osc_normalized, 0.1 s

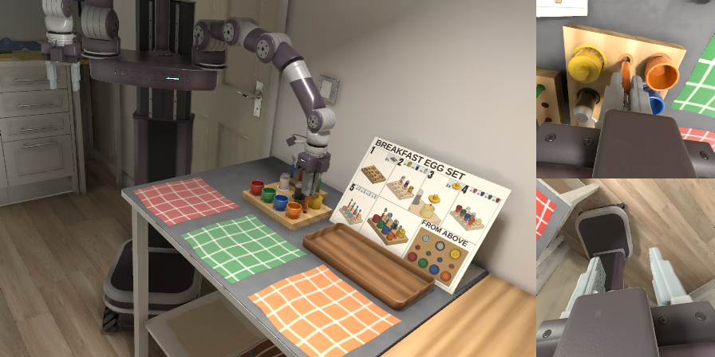R 327 -221 1116, 0 1 -100, 0 -100 -1, 55. L 478 530 905, -1 -1 -100, 61 -80 0, 11. Base. Camera 1655 275 1474, -90 10 -42, 6 99 11

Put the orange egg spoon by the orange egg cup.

[0.000, 0.000, 0.000, 0.000, 0.000, 0.000, -0.17, -0.002, -0.001, -0.013, 0.000, 0.000, 0.000, 0.99, 0.000, 0.000, 0.000]
